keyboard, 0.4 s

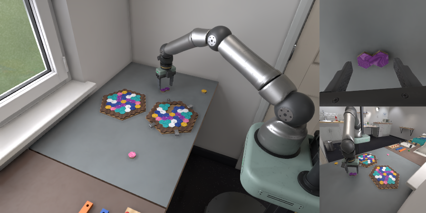R 51 710 1112, 0 100 0, 86 0 51, 72. Base. Camera 748, 2 62 79, 100 -3 0

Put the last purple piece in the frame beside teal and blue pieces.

> f18
